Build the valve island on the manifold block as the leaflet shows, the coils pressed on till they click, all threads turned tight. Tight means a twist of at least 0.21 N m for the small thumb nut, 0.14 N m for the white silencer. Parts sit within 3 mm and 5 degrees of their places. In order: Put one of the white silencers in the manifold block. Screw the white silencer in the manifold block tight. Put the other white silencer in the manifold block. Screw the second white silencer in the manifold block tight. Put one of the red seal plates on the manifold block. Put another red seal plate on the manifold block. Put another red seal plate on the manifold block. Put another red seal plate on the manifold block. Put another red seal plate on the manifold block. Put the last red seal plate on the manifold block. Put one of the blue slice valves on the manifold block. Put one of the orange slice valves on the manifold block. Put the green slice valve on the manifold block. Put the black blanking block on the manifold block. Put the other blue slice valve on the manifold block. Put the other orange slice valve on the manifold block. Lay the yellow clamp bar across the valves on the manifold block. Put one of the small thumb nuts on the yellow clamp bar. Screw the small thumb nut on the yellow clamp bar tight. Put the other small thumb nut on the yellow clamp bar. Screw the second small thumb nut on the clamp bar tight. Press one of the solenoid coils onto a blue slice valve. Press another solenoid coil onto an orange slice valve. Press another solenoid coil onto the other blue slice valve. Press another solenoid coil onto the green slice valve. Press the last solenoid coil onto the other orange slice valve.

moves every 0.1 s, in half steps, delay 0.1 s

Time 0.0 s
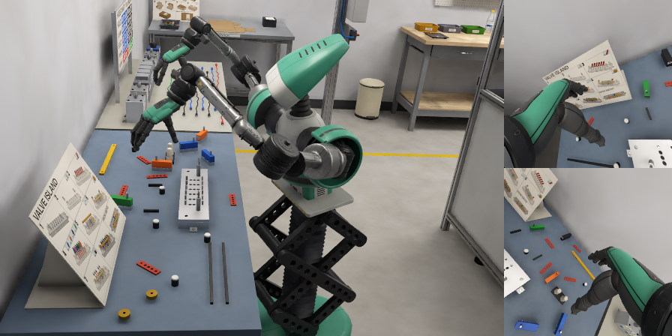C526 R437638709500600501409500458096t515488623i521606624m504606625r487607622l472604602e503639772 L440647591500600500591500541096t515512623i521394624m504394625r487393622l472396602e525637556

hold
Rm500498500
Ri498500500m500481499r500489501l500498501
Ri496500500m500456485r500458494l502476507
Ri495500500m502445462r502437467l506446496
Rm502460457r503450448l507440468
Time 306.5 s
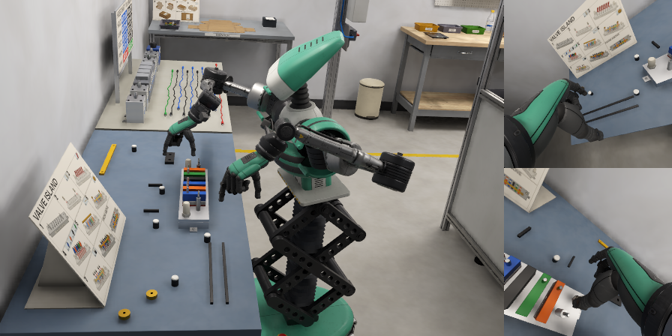C526 R445692671501600500400501492059t515497624i515597626m507544574r490540566l478539560e472649759 L502667554500600500597500526059t515503625i515403625m506456574r490460566l479461559e606646562

R397534557
R395532559
R395532559499502501500e511518524
R397534557e508510515
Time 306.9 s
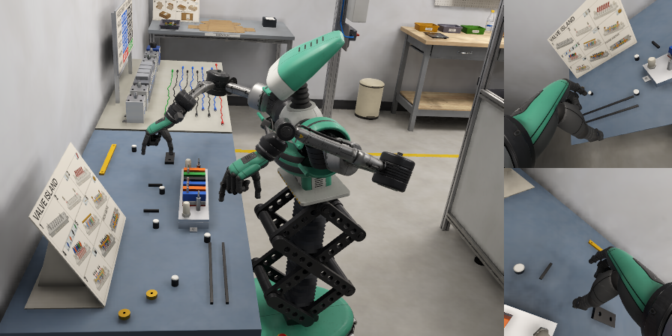C526 R423698683501600500400501492059t515497624i515597626m507544574r490540566l478539560e476654767 L502667554500600500597500526059t515503625i515403625m506456574r490460566l479461559e606646562

R397534557
R397532557500502503500
R397532557
R397532557
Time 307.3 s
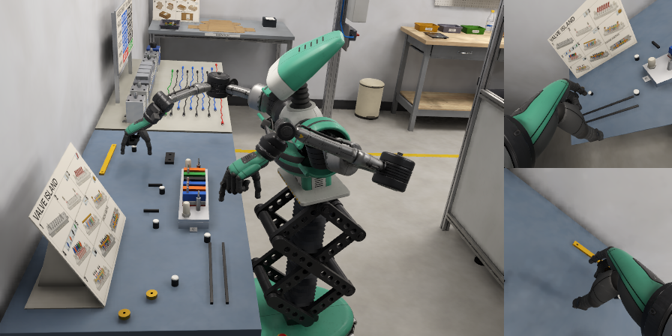C526 R402705696501600500400501493059t515497624i515597626m507544574r490540566l478539560e476656768 L502666554500600500597500526059t515503625i515403625m506456574r490460566l479461559e606646562

R398532556
R409530550
R427528539499502504500
R452528524
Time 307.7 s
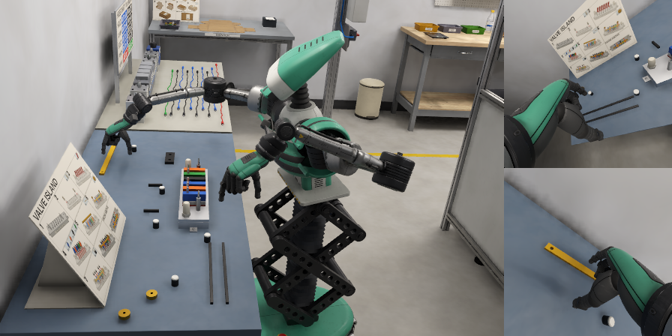C526 R381712708502600501400502494059t515497624i515597626m507544574r490540566l478539560e473660762 L502667554500600500597500526059t515503625i515403625m506456574r490460566l479461559e606646562

R474528511
R489518503
R497508500
Re499492499
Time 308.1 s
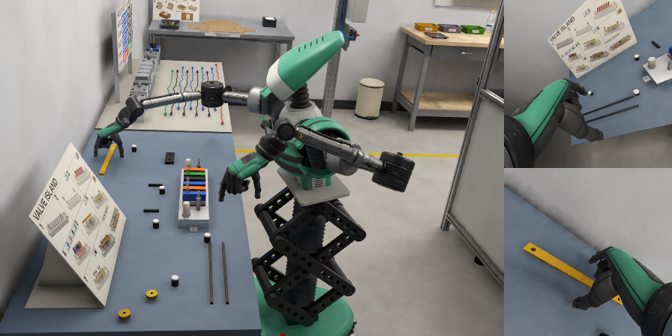C526 R374717712500600500400500495059t515497624i515597626m507544574r490540566l478539560e471663758 L502667554500600500597500526059t515503625i515403625m506456574r490460566l479461559e606646562

R501500499500500500500
hold
hold
hold
R500500500t500504500i500498500
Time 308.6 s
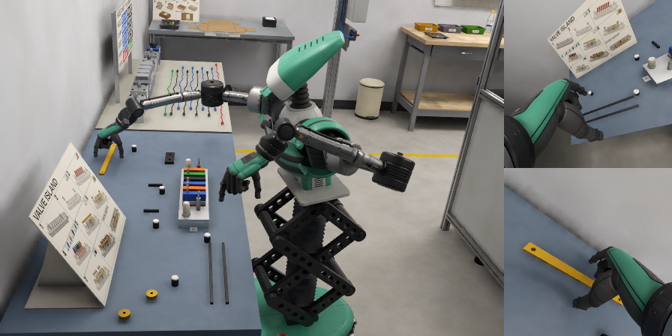C526 R374718712500600500400500494059t515497624i515597626m507544574r490540566l478539560e471662758 L502667554500600500597500526059t515503625i515403625m506456574r490460566l479461559e606646562

R500502500t500507499i500492499
Rt500511493i500490493
R499502501500498500500t500512486i500489489
R499502501t500511484i501489483
Rt500509489i501490489
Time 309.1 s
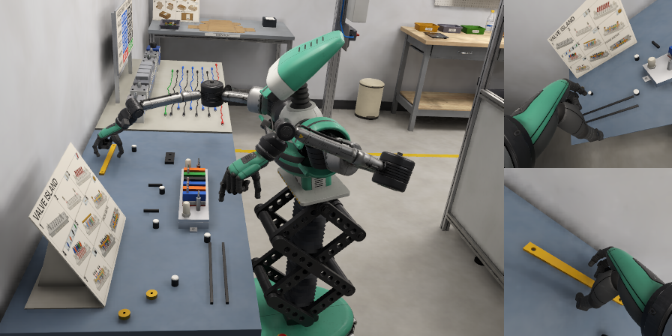C526 R374718712500600500400500494040t516510618i515585619m507544574r490540566l478539560e471662758 L502667554500600500597500526059t515503625i515403625m506456574r490460566l479461559e606646562

R501502501t501511495i501490494
R501504501t500501500i500501501
Rt501505498i501496498m500500499r500500499l501501498
R499502501t500502499i500496499m500500501r500500501l501500500
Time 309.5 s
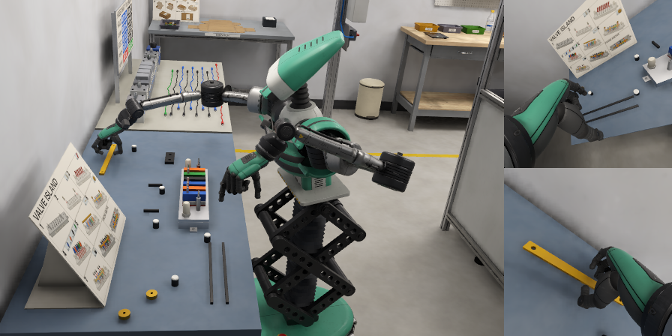C526 R374719712500600500400500494023t516521607i516574608m507544574r490540566l478539560e471663758 L502667554500600500597500526059t515503625i515403625m506456574r490460566l479461559e606646562

R499502501500498500500
Rt500501500i500498500r500500501l500500501
R500502500i500498500m500500499
R499502501t501504499i501495498m500500497r500500497l500501498
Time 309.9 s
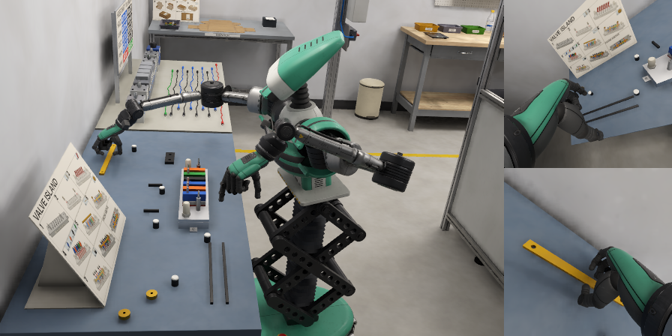C526 R373720712500600500400500493019t516523606i517570607m507544575r490540566l479539560e471663758 L502667554500600500597500526059t515503625i515403625m506456574r490460566l479461559e606646562

R499502501t501500500i500499500m499500500r500500499l500500499
R501502501t500500501i500502501m500500501l500500501
R501502501499498499500t500499501r500500501l500500501
R501502501
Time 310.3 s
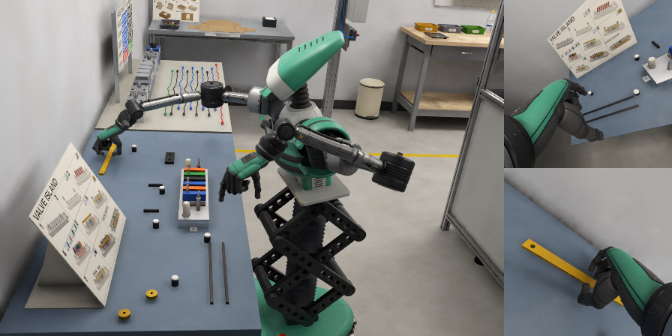C526 R373720712500600500400500493017t517524606i517568607m506543574r490540565l479539559e471663758 L502667554500600500597500526059t515503625i515403625m506456574r490460566l479461559e606646562

R499502501
R500504500
R500510500
R500518500
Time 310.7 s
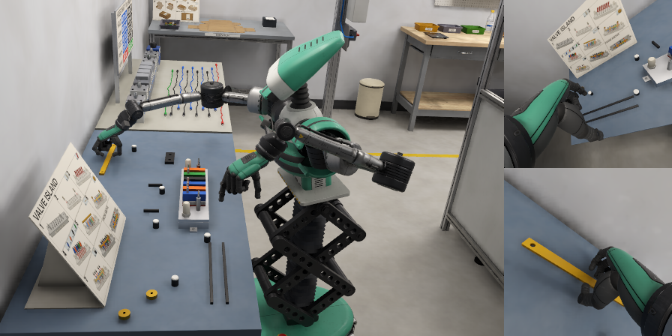C526 R373721713501600500400501492018t517524607i517570608m507544574r490540566l479539559e471664758 L502667554500600500597500526059t515503625i515403625m506456574r490460566l479461559e606646562

R500518500
R500512500
hold
hold
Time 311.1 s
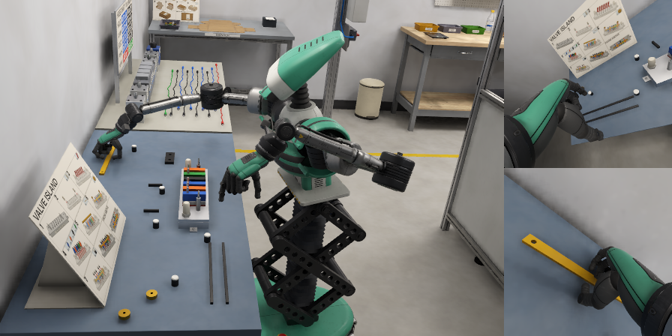C526 R373724713501600500400501492018t517524607i517570608m507544574r490540566l479539559e471665758 L502667554500600500597500526059t515503625i515403625m506456574r490460566l479461559e606646562

R501500501
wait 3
R500500500
R500502500
R500504500
R500506500i499500500
R500500500
hold
hold
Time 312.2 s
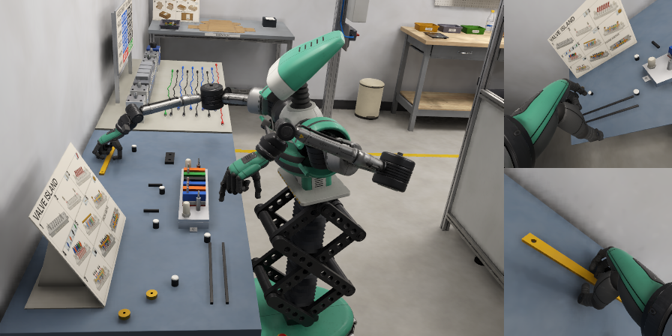C526 R373725713501600500400501492018t517524607i517569607m507544574r490540566l479539559e471665758 L502667554500600500597500526059t515503625i515403625m506456574r490460566l479461559e606646562

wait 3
Rt500504500i500496501
Rt500505500
Ri500495500
Ri501495500
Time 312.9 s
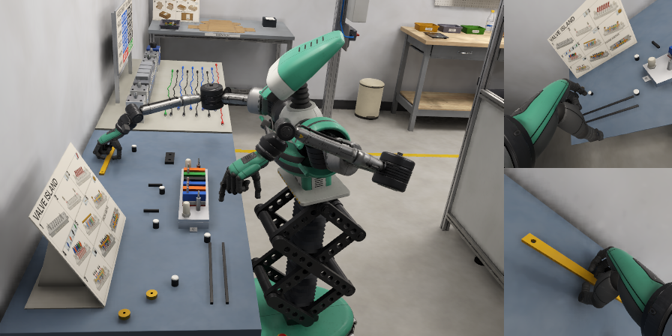C526 R373724713501600500400500492012t517528607i517566608m507544574r490540566l479539559e471665758 L502667554500600500597500526059t515503625i515403625m506456574r490460566l479461559e606646562

Rt501502500i501495500
Ri501495500
Rt500503500i500501500
Rt500499499i500499499
Rt500502498i500497498m500500499r500500499l500500499
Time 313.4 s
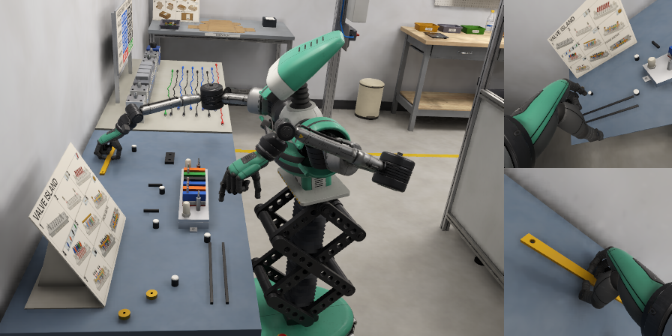C526 R373725713501600500400501492007t518531607i518562608m507544574r490540566l479539559e471665758 L502667554500600500597500526059t515503625i515403625m506456574r490460566l479461559e606646562

Rt500505497i501493497m500500497r500500497l500500497
R500494500t500507497i501493497l501500497
R500482500m500500497r500500497
R500470500t500507498i501492497m500500497r500500497l501501498
R500458500m500500497l501500498
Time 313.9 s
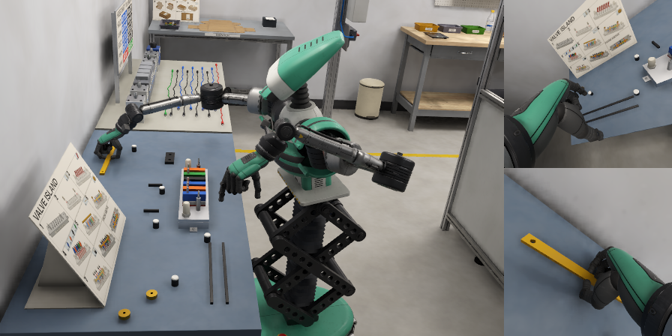C526 R373723713501600500400501492006t518532606i518561607m507544571r490540563l479539557e471665758 L502667554500600500597500526059t515503625i515403625m506456574r490460566l479461559e606646562

R503452500i502491496m500500497r500500497l500500498
R501450499m500500497l500500498
R500456500m500500497r500501497l500500498
R500466500
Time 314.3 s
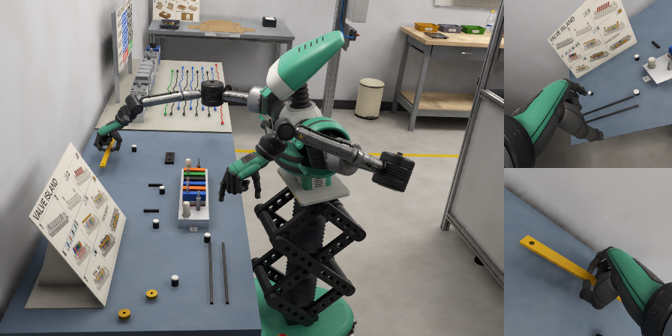C526 R373714713500600500400500492006t517532607i519560608m507544567r490540559l479540554e471662759 L502667554500600500597500526059t515503625i515403625m506456574r490460566l479461559e606646562

R500474500t501507496m500500497l500501498
hold
Rm500501498r499501499
hold
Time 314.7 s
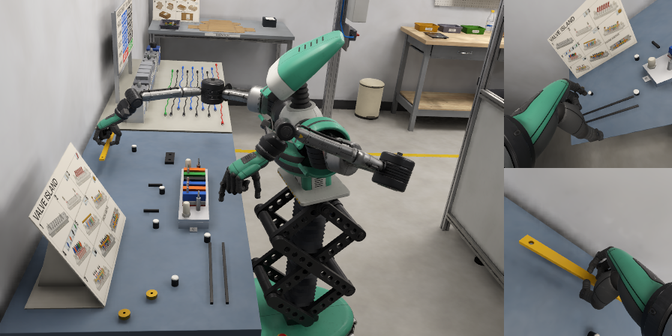C526 R373709713500600500400500492005t518532607i519560608m507544564r491541557l479541552e471660759 L502667554500600500597500526059t515503625i515403625m506456574r490460566l479461559e606646562

hold
Rr500502499l500501499
hold
B501505496
B502517486
